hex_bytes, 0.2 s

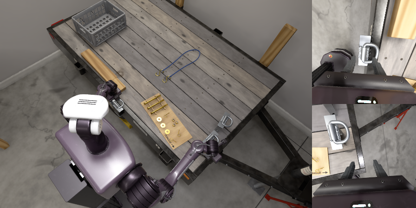R 394 1285 342, 26 97 1, 60 -15 -78, 56. L -258 1428 806, 0 100 0, 73 0 68, 50. Base. Camera 2246, 3 88 48, 100 -4 0

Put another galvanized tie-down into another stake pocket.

81D7407ED93A66A77E7E77FB7FE7FA8008008008B4800800800
